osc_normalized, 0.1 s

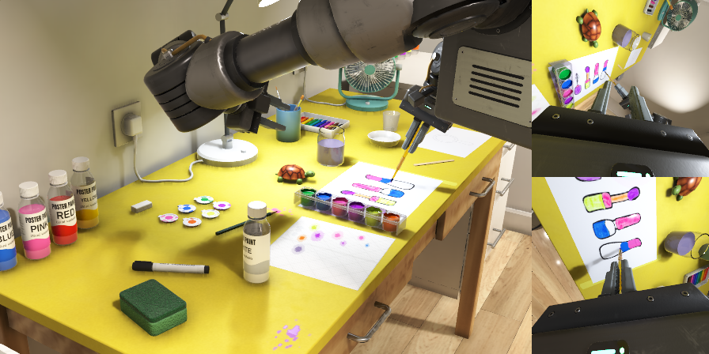R 514 -216 95, 32 14 -94, 86 38 35, 6. L 625 54 178, 5 -88 -47, 26 -44 86, 33. Camera -398 806 591, 75 -53 -40, -57 -82 1

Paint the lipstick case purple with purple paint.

[-0.026, -0.011, -0.003, 0.000, 0.000, 0.000, 0.99, 0.000, 0.000, 0.000, 0.000, 0.000, 0.000, 0.40]
